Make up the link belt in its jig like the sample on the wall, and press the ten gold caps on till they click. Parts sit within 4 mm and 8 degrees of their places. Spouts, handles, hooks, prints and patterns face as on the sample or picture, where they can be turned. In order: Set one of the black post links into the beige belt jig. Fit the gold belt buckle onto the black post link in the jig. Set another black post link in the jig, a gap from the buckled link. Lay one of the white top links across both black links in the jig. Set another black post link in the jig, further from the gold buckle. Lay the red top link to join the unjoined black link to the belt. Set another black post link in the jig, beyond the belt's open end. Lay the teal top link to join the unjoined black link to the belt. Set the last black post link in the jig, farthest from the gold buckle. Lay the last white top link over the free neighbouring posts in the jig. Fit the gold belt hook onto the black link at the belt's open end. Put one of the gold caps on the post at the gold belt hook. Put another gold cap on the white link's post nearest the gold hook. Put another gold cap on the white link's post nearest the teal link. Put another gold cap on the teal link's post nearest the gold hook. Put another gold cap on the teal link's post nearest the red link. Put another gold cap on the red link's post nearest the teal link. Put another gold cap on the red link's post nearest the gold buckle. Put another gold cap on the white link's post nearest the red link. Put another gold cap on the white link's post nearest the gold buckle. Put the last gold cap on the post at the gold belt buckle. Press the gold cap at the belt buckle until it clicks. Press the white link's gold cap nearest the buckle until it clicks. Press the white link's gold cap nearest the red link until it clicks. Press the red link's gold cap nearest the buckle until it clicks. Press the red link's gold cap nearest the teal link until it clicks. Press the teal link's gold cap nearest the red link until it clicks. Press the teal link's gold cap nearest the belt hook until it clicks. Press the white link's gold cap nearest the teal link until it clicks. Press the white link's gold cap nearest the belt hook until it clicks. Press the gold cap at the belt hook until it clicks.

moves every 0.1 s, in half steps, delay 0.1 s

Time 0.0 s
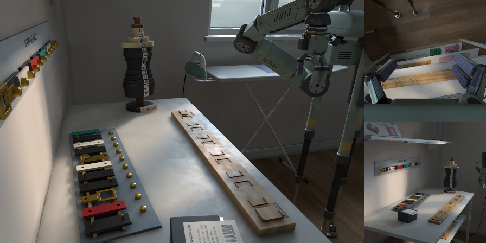C521 R608558498500600500509500400120e569533571

hold
B503501501
B510504503
B521508507
B531513511
B541517514
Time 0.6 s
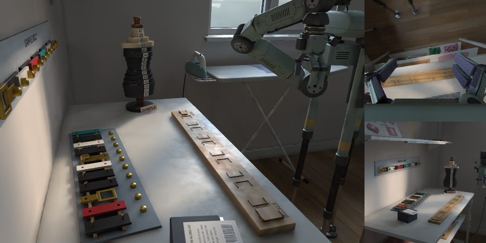C521 R604557494500600500510500401120e565533568

B548521517
B556524519
B561526521
B563526522
B564527523
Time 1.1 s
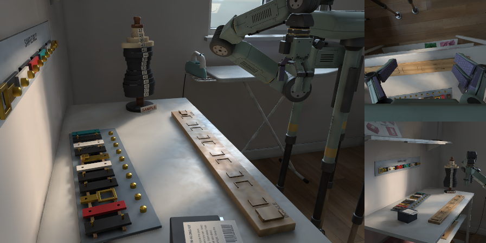C521 R583558473500600500517500401120e541533546

B565527522
B562526521
B557524520
B551522518
B544519515
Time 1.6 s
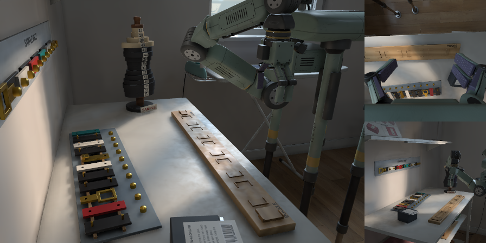C521 R561558447500600500524500403120e514533516

B536515512
B527511510
B516506506
hold
hold
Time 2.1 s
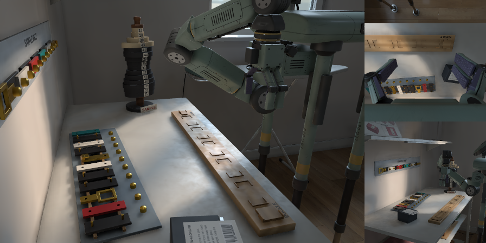C521 R552558435500600500528500404120e500533499

hold
hold
hold
hold
R488498497497502517500
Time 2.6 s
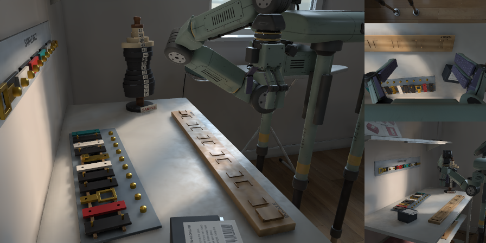C521 R552558435500600500528500404120e500533500

R474498493494502532500
R455494489492502540500
R438492482492504540500
R424490478492504540500
R422490477492502540500
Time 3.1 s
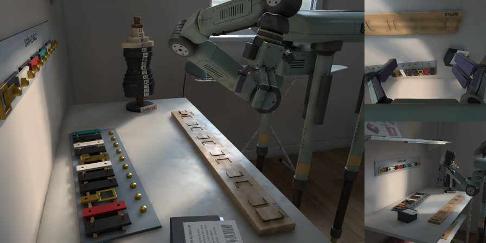C521 R542556432472596495525502403120e503527501

R421490479490502539500
R421490479489502540500e501496510
R422490477489502540500e497502505
R423490476489502540500e497504505
R424490478491502541500e497502508
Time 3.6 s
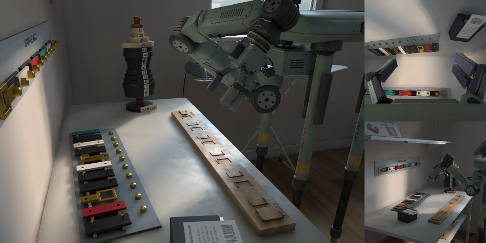C521 R521554426441580488522502402120e504525504

R429490482490502539500e497502508
R446492485489502540500e498502503
R464494489488502538500e499504497
R484496495494500525500e500502496
hold
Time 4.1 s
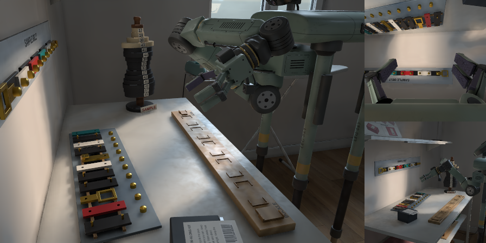C521 R507552422418555484519500402120e504525505

hold
hold
R492502495503498488460
R480504487506498475460
R460508477509498470460
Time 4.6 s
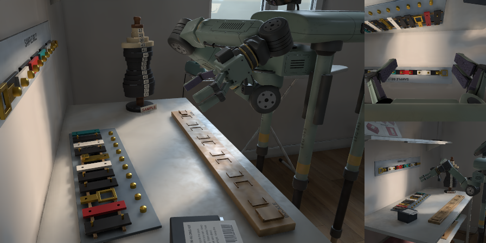C521 R506552422420558484520501402119e503526505

R446514469511496471460
R438520464511496471460
R436526463509496470460e479538480
R433534463509494470460e479544477
R435542464509494470462
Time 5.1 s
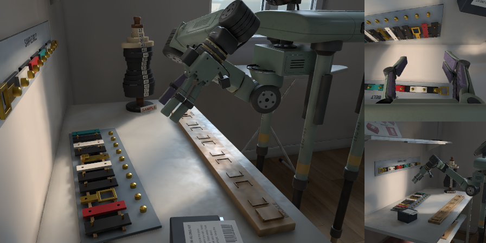C521 R491556413439579488524504403079e499533502

R436548463508494472500
R436552463506494471500
R436556463508494472500
R436558463508494472500
R438558464506494471500
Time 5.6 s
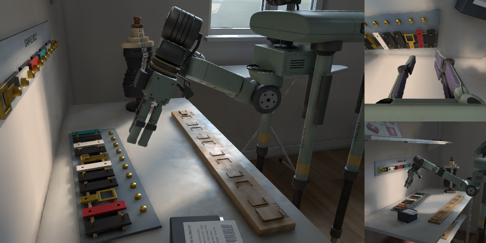C521 R474570404463593493530505405045e496544494

R436554463506494471500
R440548465506494471500
R447542467506494471500
R464530478505494473500
R483520489504496474500
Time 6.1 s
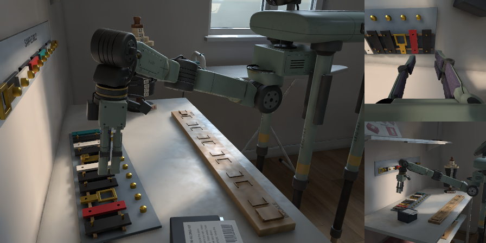C521 R459582395490600498536502407045e500551475

R495508497503498483500
hold
hold
R500500500
hold
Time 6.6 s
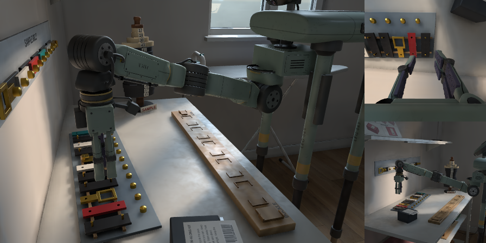C521 R458584394501600500537500407045e508552464

hold
hold
R500508500e499510502
R500522500e499524502
R500538500e499538502
R500548500e495546504
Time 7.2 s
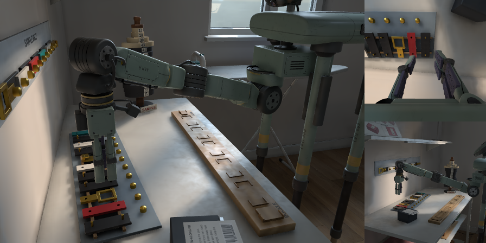C521 R458587394500600500537500407045e507554464

R500550500e493548507
R500548500e494546506
R500540500e499540502
R500538500e500538500
R500536500e503536499
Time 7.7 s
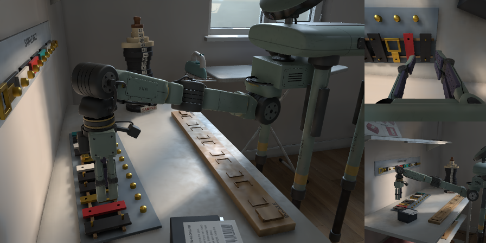C521 R458599394500600500537500407046e506566465

R500538500e500538500
R500538500e500540500
R500538500e500538500
R500538500e500538500
R500534500e503536499
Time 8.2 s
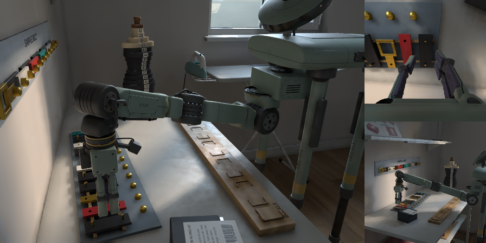C521 R458609394500600500537500407045e506576465

R500524500e510530492
Re511514493
R500500500
hold
hold
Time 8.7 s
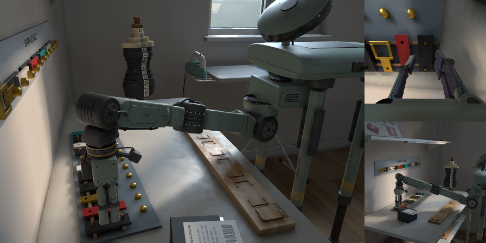C521 R458613394500600500537500407046e508581464

hold
R498518499
R499534497500502500500
R498536499
R498526499
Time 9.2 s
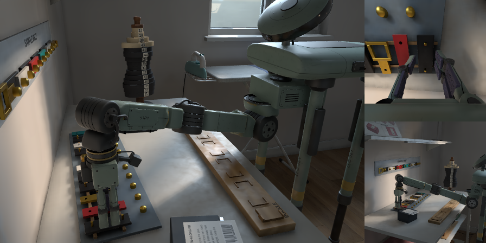C521 R458617394500600500537500407045e506583465

R500514500
hold
hold
R500500500500500500492
hold
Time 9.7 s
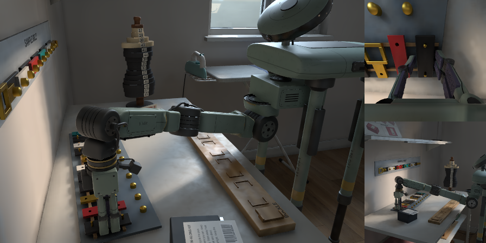C521 R458620394500600500536500407045e504585467

hold
hold
hold
hold
R500480500500500500490
R502460501
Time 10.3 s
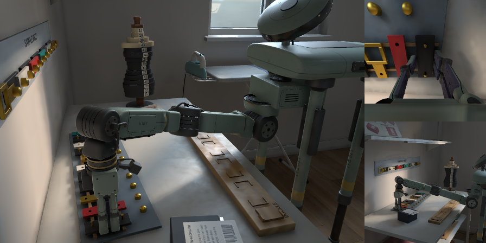C521 R458620394500600500536500407040e504585467

R510444504500508500500
R520446505500516500500
R541458514500526500500
R560476521500534500500
R571490526500538500500e456500581
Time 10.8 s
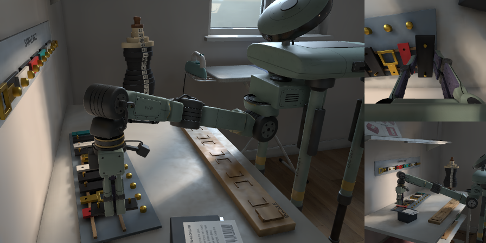C521 R464608396499600500524500403039e505580468

R581498529499540497500e464494577
R584500531499540497500e475480567
R582502530499540497500e484476560
R582502527502540497500e491480549
R582500527502540497500
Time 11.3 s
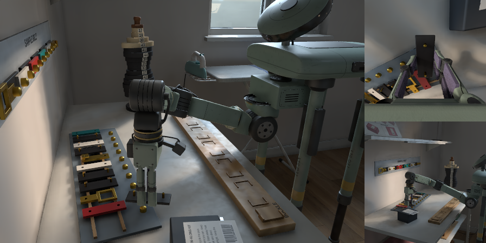C521 R484608403499600499489499401039e497577487

R584500529501540498500
R584500529499540497500
R584500529499540497500
R579500528501540498500
R584500529501540498500e501488517
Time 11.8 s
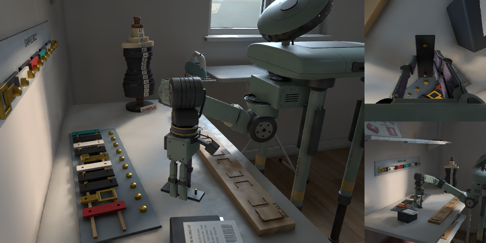C521 R505608410500600500455500411039e495573496

R584500529501540498500e500494514
R582500527501540498500e501490513
R582500527500540500500
R582500527498540499500
R581500529499540497500e507486504
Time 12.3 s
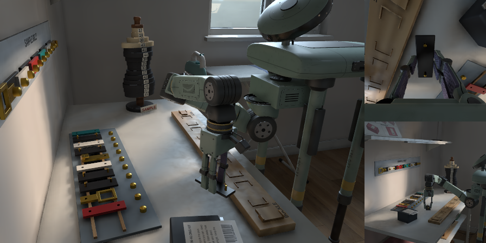C521 R526608418499600500426499432039e496569500

R579498528501540498500e503500492
R578502525501538498500e505496489
R574508525501538498500e505496489
R566516522501538498500e500506486
R543526515501528498500e491526480
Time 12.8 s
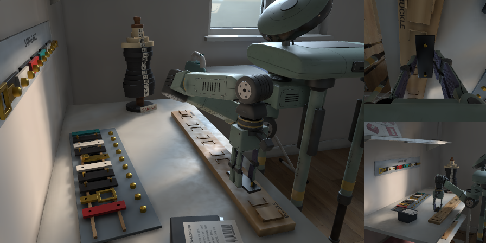C521 R546609425499600500408499462039e498566499

R524532508500516500500e490528486
R508530503
R503526499500502500500
R500514500
hold
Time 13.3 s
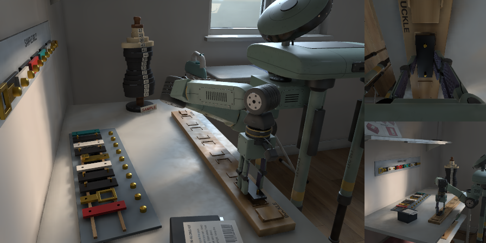C521 R551616427500600500404500472039e496571496

R500500500
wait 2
R499502497
R499506497
R499508497
R500510500
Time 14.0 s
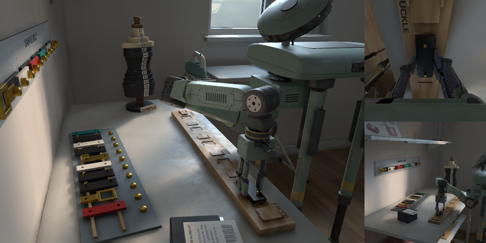C521 R551617426500600500404500472039e496571496

R500510500
R500508500
R500504500
hold
hold
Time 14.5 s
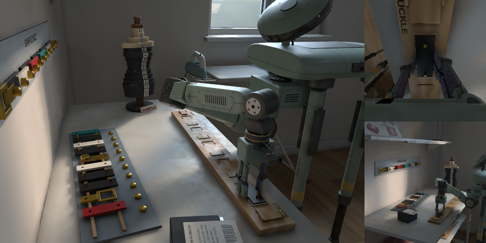C521 R551619426500600500404500472039e496572496

R500504500500502500510
R502502501500502500508
R500502500
hold
R500492500
R500476500
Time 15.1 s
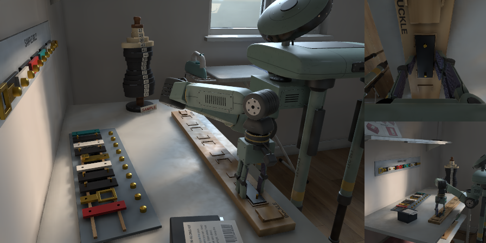C521 R551619426500600500404500473047e496572496

R496460500500496500500
R487450499500490500500
R468454499500480500489
R441470496500470500500
R419486494500464500500
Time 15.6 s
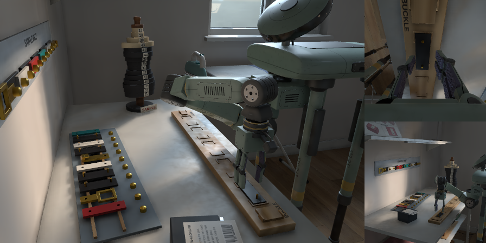C521 R548609426500600500406500466046e496570497

R407496494502462501500
R403500494502460501500e488516528
R401502492500460500500e493504531
R401500492499460502500e495498530
R401500492499460502500e499496525
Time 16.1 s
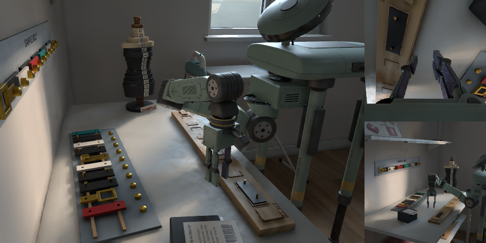C521 R525607424501600500423501437036e493575503

R405500493499460502500e498502515
R404500492499460502500e498502511
R404502492500460500500e503490507
R401500492499460502500
R403498494499460502500
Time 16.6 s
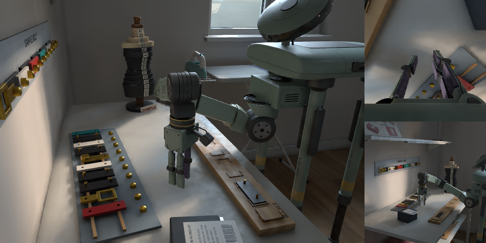C521 R499608422501600500449501414036e492575507

R404500492499460502500
R404502492501460503500
R404500492501460503500
R404500492499460502500
R404502492499460502500
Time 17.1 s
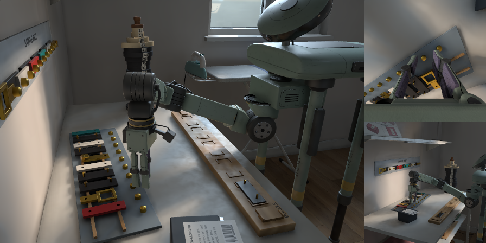C521 R474607420501600500482500402036e492578503

R404504492499460502500
R405508490499460502500
R408514489499460502500
R412522490501460503500
R430524492501464503500
